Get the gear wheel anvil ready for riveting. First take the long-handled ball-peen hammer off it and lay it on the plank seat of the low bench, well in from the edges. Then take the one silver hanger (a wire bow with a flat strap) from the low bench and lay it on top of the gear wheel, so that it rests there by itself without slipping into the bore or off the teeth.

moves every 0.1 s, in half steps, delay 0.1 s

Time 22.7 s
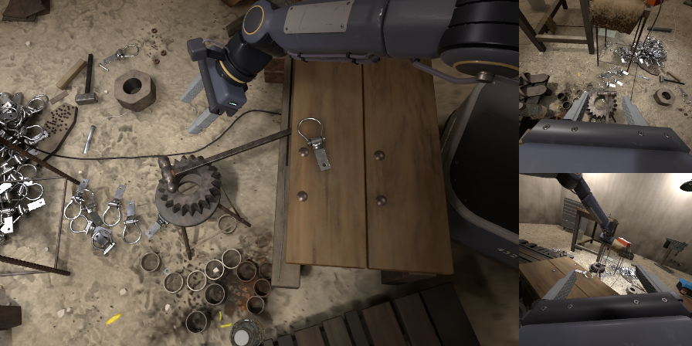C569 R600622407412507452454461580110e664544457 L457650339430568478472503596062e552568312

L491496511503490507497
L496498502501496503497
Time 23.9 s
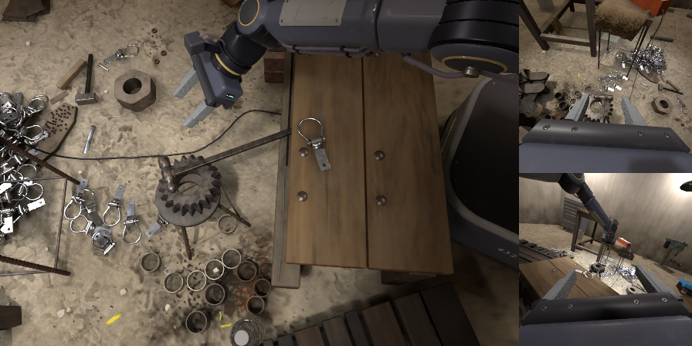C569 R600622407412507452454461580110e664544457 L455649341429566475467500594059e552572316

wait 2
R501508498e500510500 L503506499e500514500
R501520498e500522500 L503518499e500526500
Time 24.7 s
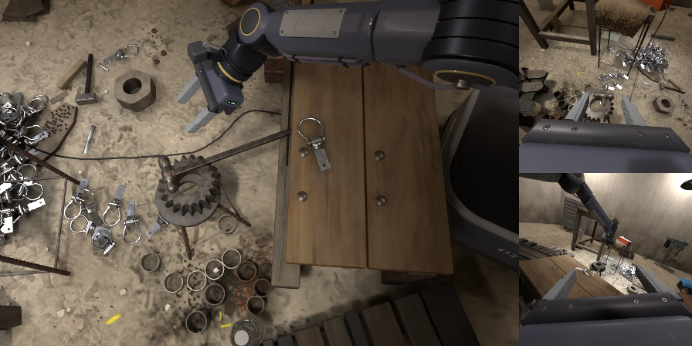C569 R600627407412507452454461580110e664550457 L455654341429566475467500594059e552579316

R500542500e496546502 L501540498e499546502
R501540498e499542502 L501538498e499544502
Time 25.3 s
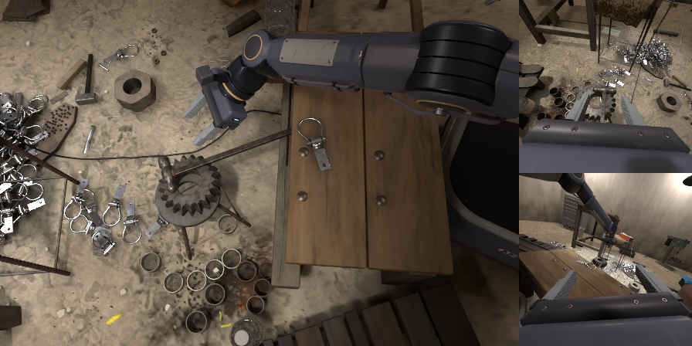C569 R600643407412507452454461580110e663565458 L455670341429566475467500594059e552593316

R501540498e500542500 L501540498e500544500
R501538498e500540500 L501538498e499544502
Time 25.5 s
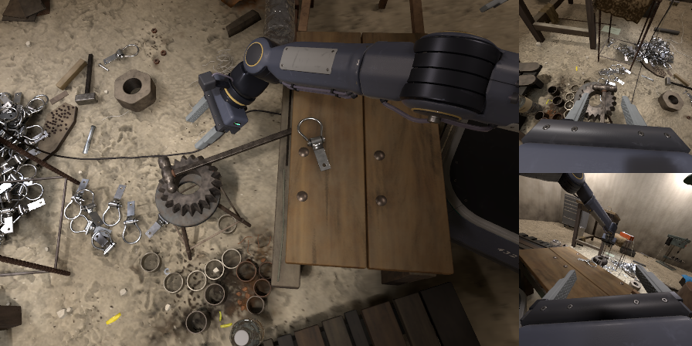C569 R600648407412507452454461580110e663570458 L455675341429566475467500594059e552598316

R501540498e499542502 L500538500e499544502
R500538500e498540499 L500536500e499542502
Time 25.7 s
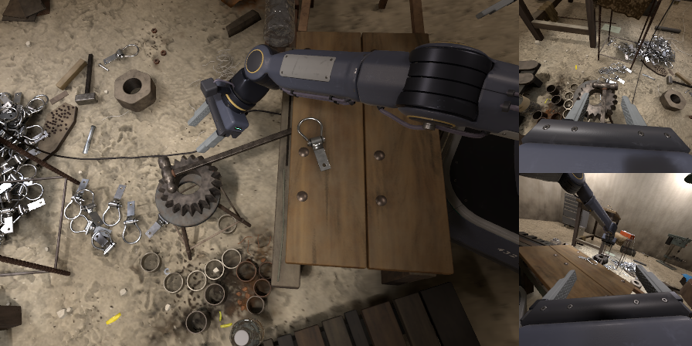C569 R600652407412507452454461580110e663574458 L455679341429566475467500594059e552602316

R500536500e501538498 L501536498e500542500
R501538498e500540500 L503538499e500542500
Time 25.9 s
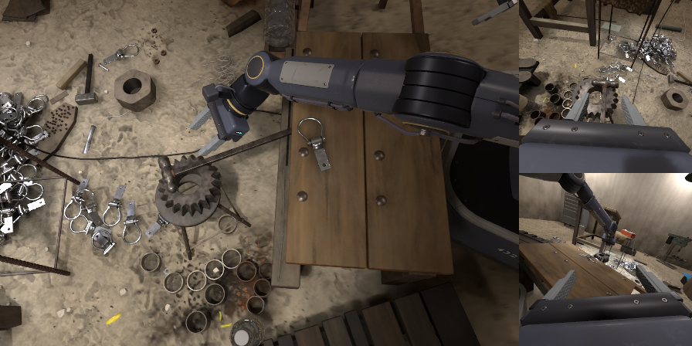C569 R600657407412507452454461580110e663579458 L455684341429566475467500594059e552606316

R503540499e499542502 L503540499e499544502
R502536501e498538499 L500536500e501542503
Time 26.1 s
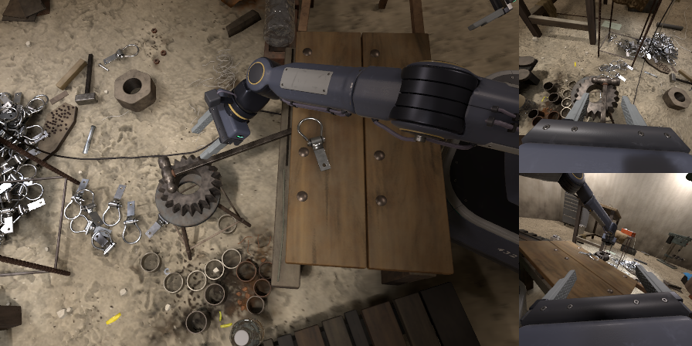C569 R600661407412507452454461580110e663583458 L455688341429566475467500594059e552611316

R500538500e498540499 L500536500e501542503
R500536500e501538498 L500534500e500542500
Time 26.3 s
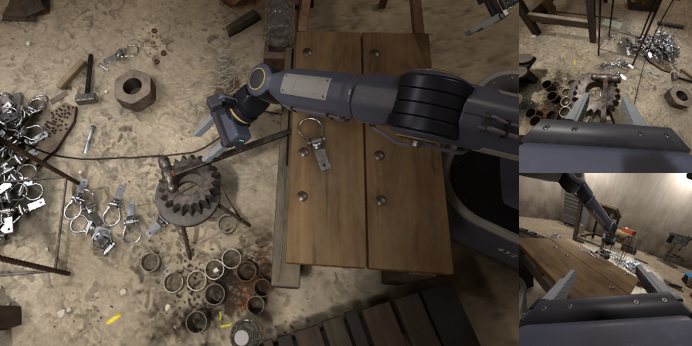C569 R600665407412507452454461580110e663587458 L455692341429566475467500594059e552615316

R501530498e503532495 L501530498e501538498
R501518498e504520493 L501518498e501528498
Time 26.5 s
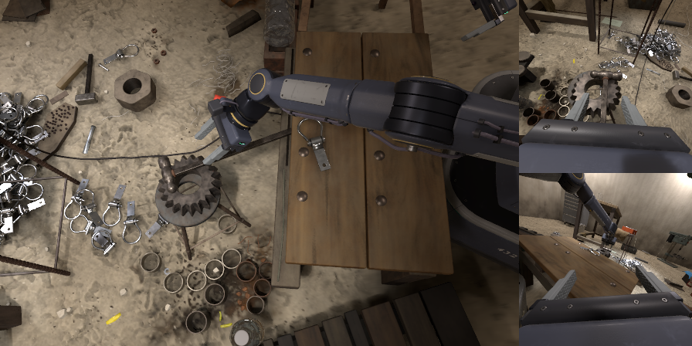C569 R600669407412507452454461580110e663591457 L455697341429566475467500594059e552619316

R501508498e502510497
R500502500
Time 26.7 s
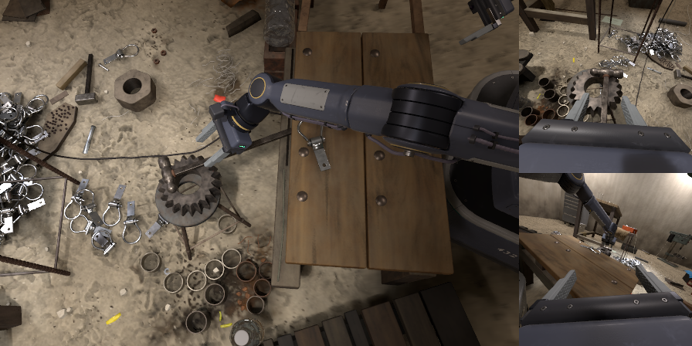C569 R600672407412507452454461580110e664593457 L455699341429566475467500594059e552622316

hold
hold
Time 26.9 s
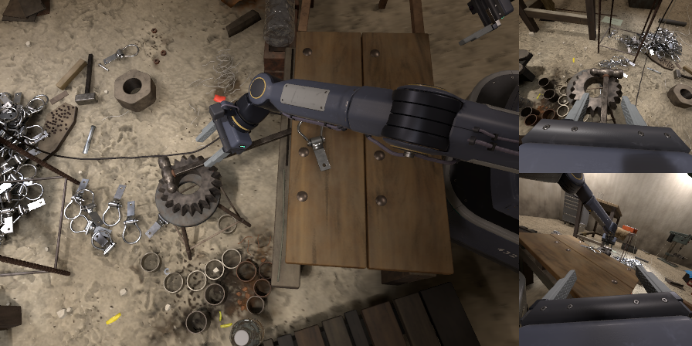C569 R600672407412507452454461580110e664594456 L455699341429566475467500594059e552622316

L500502500
L500502500500500500496
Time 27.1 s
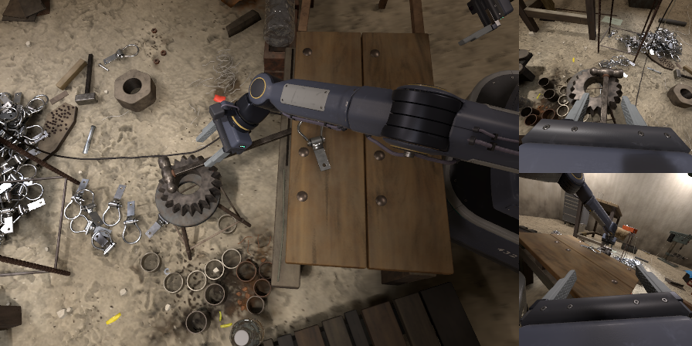C569 R600672407412507452454461580110e664594457 L455699341429566475467500594059e552622316

L498506499
L493514496500500500489
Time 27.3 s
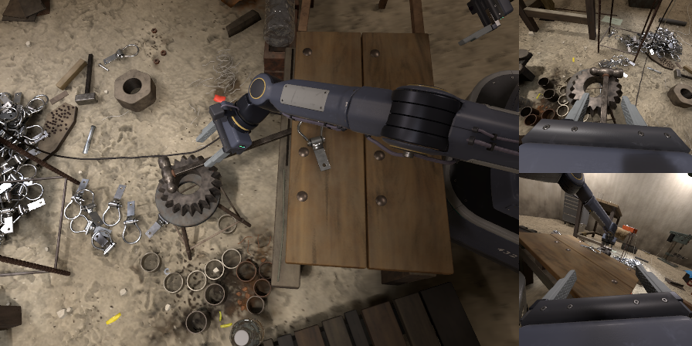C569 R600672407412507452454461580110e664594457 L455699341429566475467500594059e552623316

L490526494
L486536491500500500497
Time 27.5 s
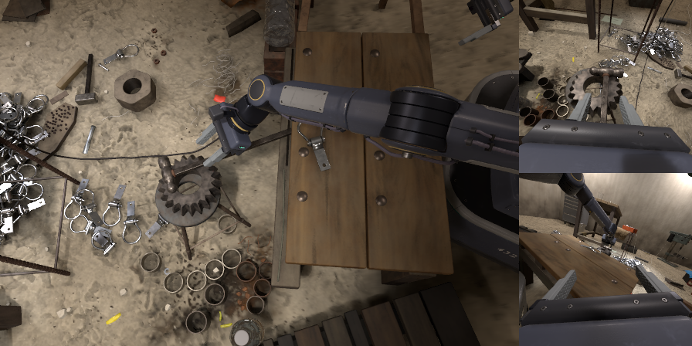C569 R600672407412507452454461580110e664594457 L454701340429566475467500594048e552624316

L487542494
L489542495
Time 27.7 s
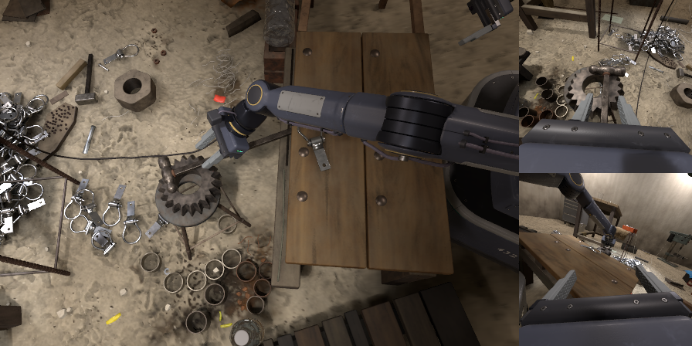C569 R600672407412507452454461580110e664594457 L452705340429566475467500594045e551628317

L493536496
L497526498
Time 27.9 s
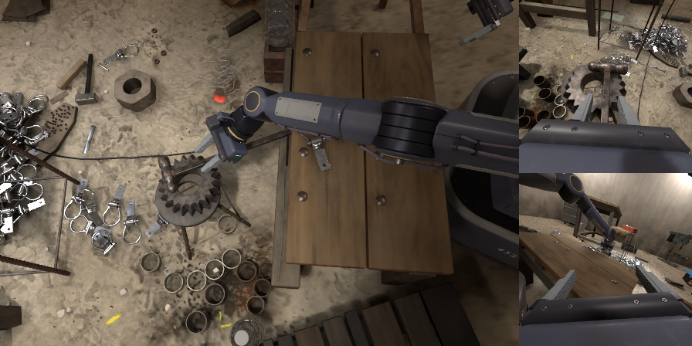C569 R600672407412507452454461580110e664594457 L451709339429566475466500594045e551633318

L498512499
hold
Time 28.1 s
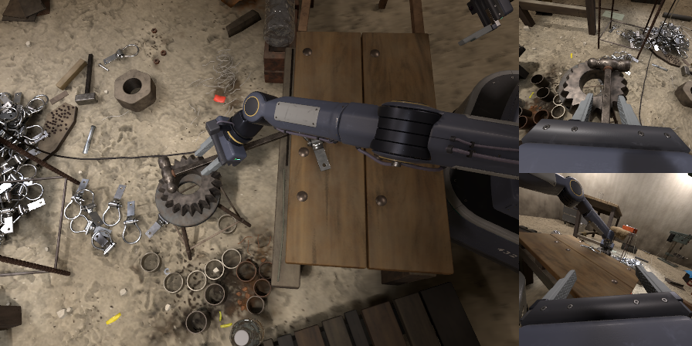C569 R600672407412507452454461580110e664594457 L450713339429566475466500594045e551637318

hold
L502498501502500501460
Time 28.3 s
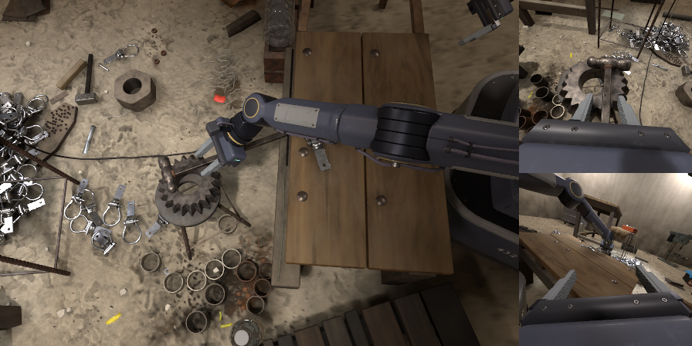C569 R600672407412507452454461580110e664594457 L450713339429566475467500594045e551637318

L502498501502500501460
L501498498500500500460
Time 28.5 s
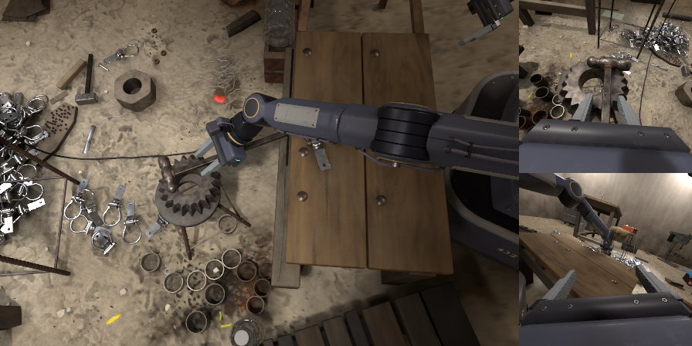C569 R600672407412507452454461580110e664594457 L450713339429566475467500594045e551637318

hold
L501498498500500500462
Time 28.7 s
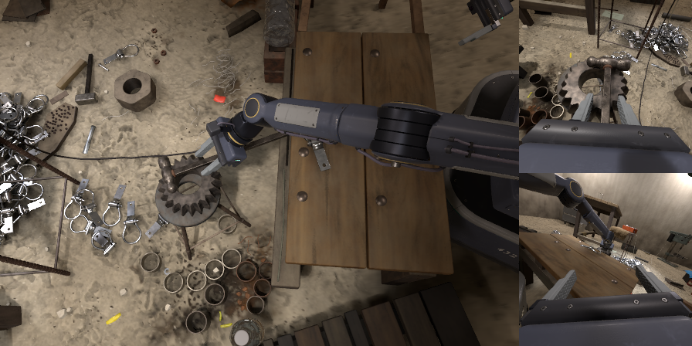C569 R600672407412507452454461580110e664594457 L450713339429566475467500594038e551637318

hold
hold
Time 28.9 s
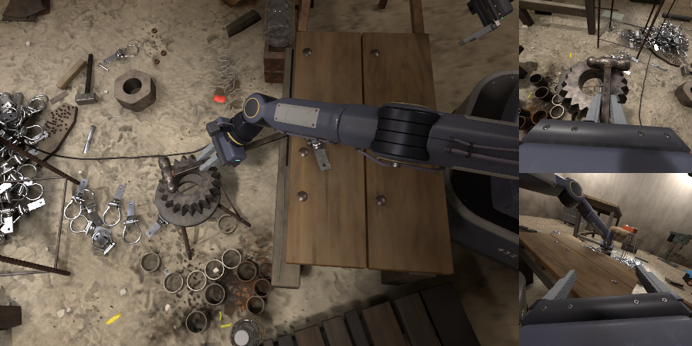C569 R600672407412507452454461580110e664594457 L450713339429566475467500594015e551637318

hold
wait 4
L494490498
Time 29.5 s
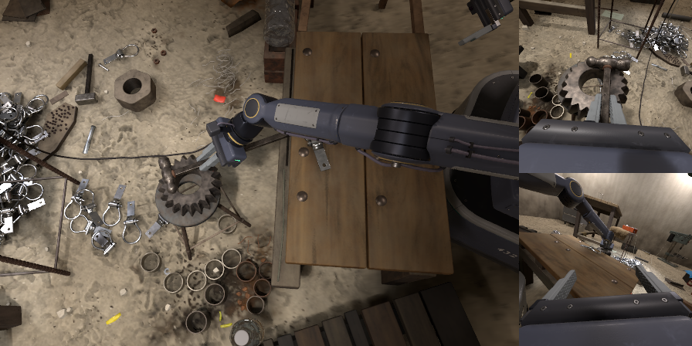C569 R600672407412507452454461580110e664594457 L450713339429566475467500594015e551637318

L484480495
L469464490
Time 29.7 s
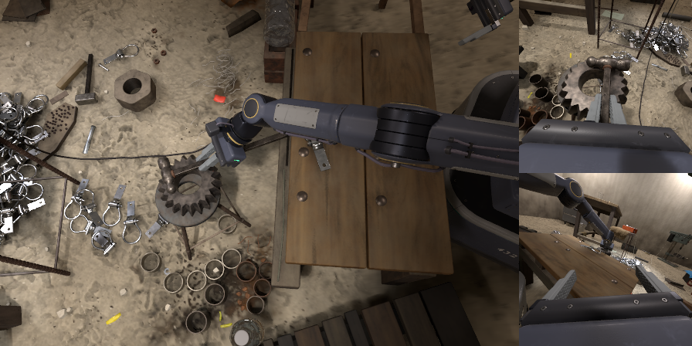C569 R600672407412507452454461580110e664594457 L450713339429566475467500594015e551637318

L462450485
L475426491
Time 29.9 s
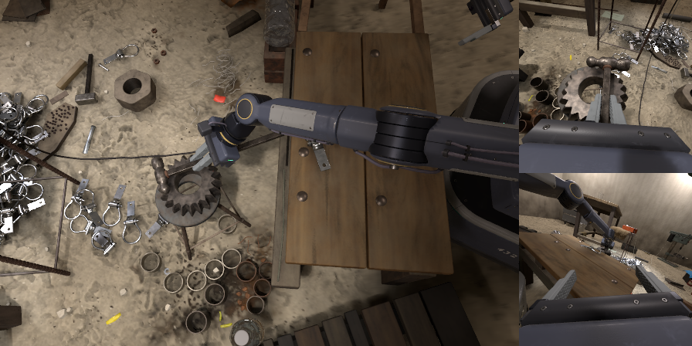C569 R600672407412507452454461580110e664594457 L446709337430567475467500594015e551639318

L492404497
L499400502
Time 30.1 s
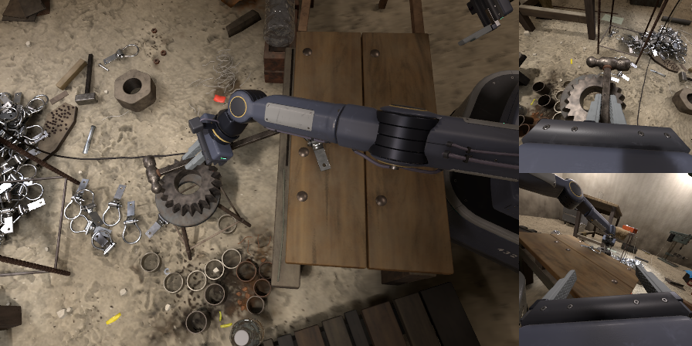C569 R600672407412507452454461580110e664594457 L444704336430567475467500594015e551638317

L502420501
L500440500
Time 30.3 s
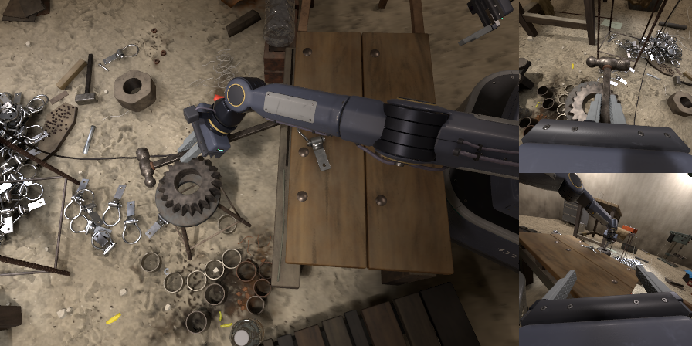C569 R600672407412507452454461580110e664594457 L444691336429566475467500594015e551630316

L500460500
L500478500
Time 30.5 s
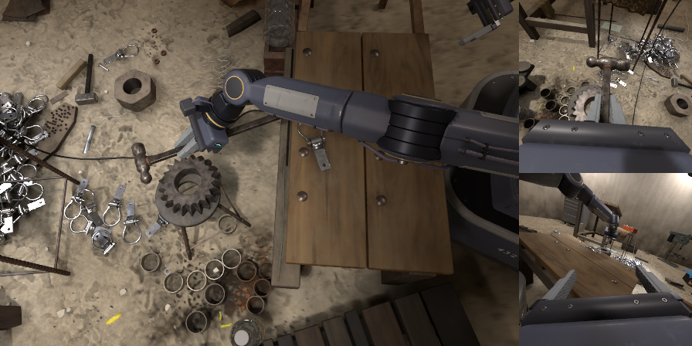C569 R600672407412507452454461580110e664594457 L444686336429566475467500594015e551626315

hold
L503494499499500502500
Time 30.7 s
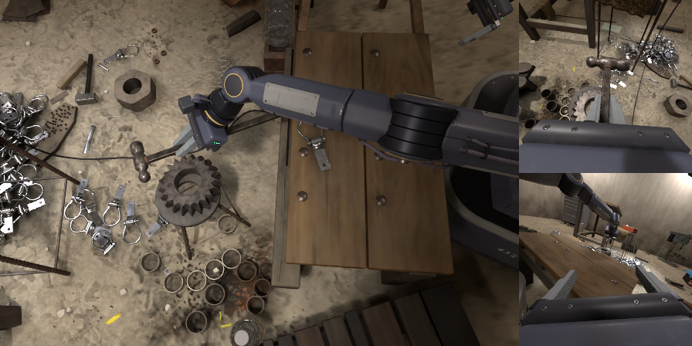C569 R600672407412507452454461580110e664594457 L444685336429566475467500594015e551625315

hold
hold
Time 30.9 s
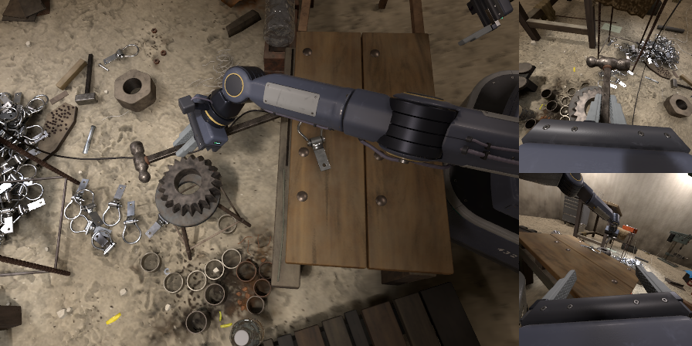C569 R600672407412507452454461580110e664594457 L444685336429566475467500594015e551625315

L510494506501504503500
L523494512501510503500
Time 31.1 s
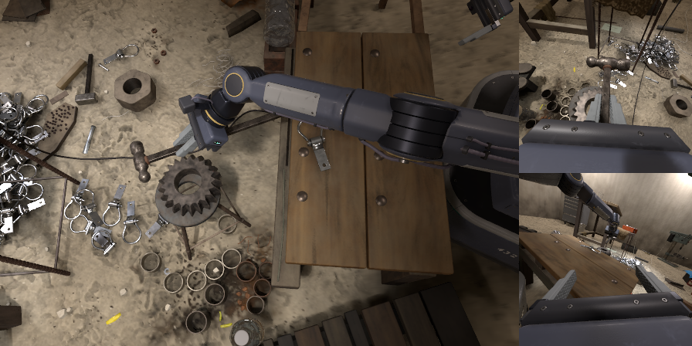C569 R600672407412507452454461580110e664594457 L444685336429566475467500594015e552625314

L539492517500518500500
L554494523500524500500
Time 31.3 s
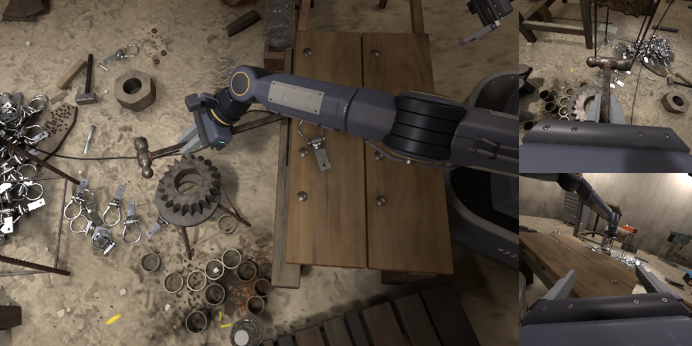C569 R600672407412507452454461580110e664594457 L447684338427565479472500596015e552621312

L569492529500528500500
L580492534500534500500
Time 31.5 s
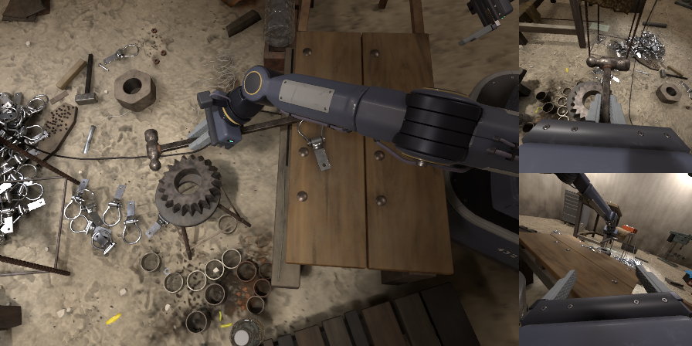C569 R600672407412507452454461580110e664594457 L453684341425565486482500598015e553614309

L582492535500536500500
L586494536500536500500
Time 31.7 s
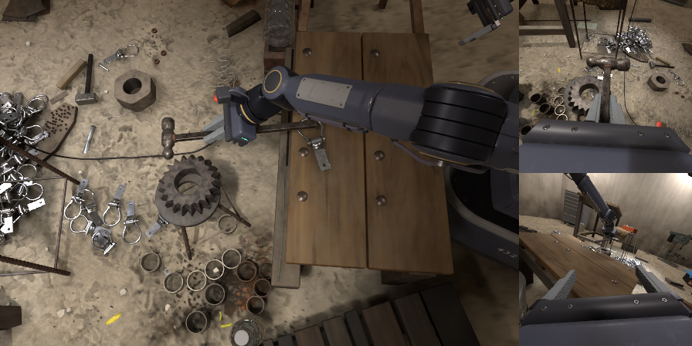C569 R600672407412507452454461580110e664594457 L462684345424565497496500600015e556605305

L584494536500534500500
L585494537500536500500
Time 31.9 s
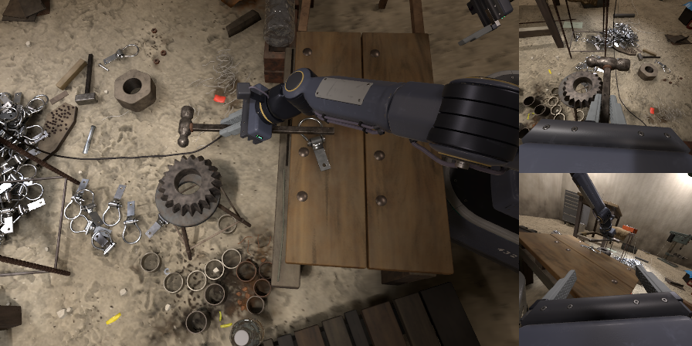C569 R600672407412507452454461580110e664594457 L471683349424565507509500600015e559599302

L587492538500536500500
L585492537500536500500
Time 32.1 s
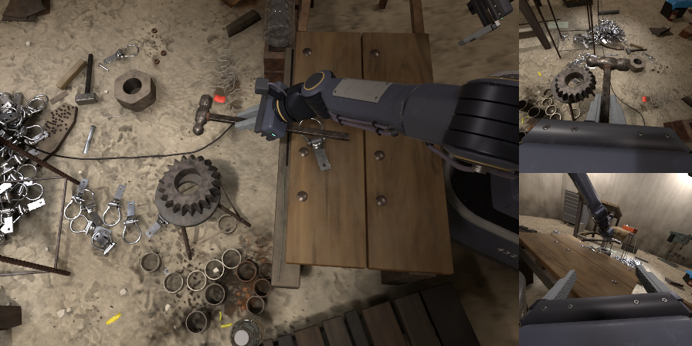C569 R600672407412507452454461580110e664594457 L480683353426565518523500597015e562594299

L584492539500536500500
L587494538500536500500
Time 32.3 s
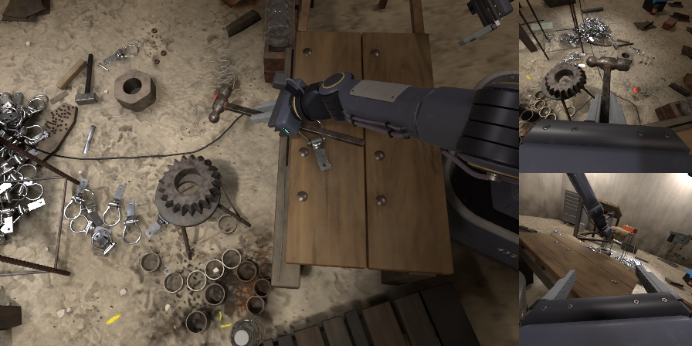C569 R600672407412507452454461580110e664594457 L490683357429565528536500593015e564592295

L585492537502536501500
L585492537501536503500
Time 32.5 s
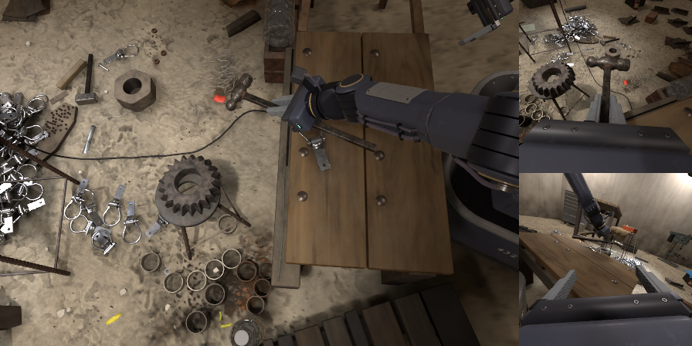C569 R600672407412507452454461580110e664594457 L499683361434565537549500587015e565590291

L584492536502536501500
L588492537500536500500
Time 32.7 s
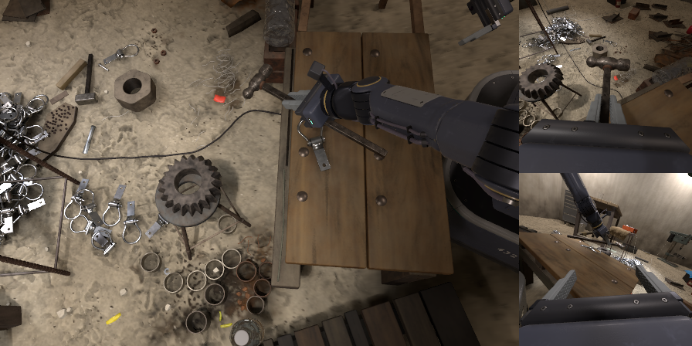C569 R600672407412507452454461580110e664594457 L509682365439564546561500580015e566590287

L586492536500536500500
L588492537502536501500
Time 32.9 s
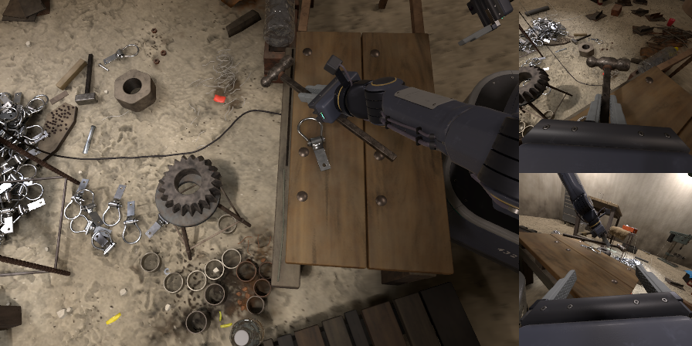C569 R600672407412507452454461580110e664594457 L518682369446565554571500571015e567589284

L587492534502536501500
L589492535502536501500
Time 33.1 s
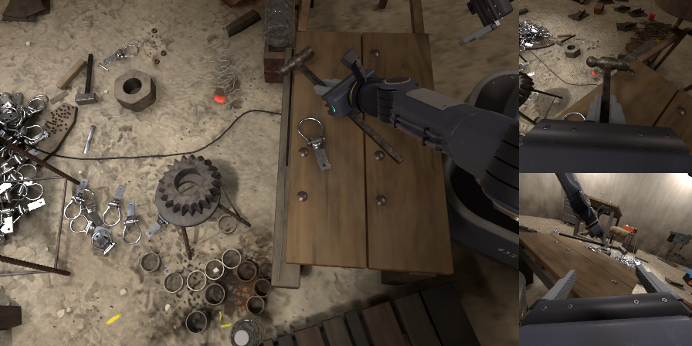C569 R600672407412507452454461580110e664594457 L525681372452565559578500563015e567590282

L592494534502538501500
L588502532502536501500
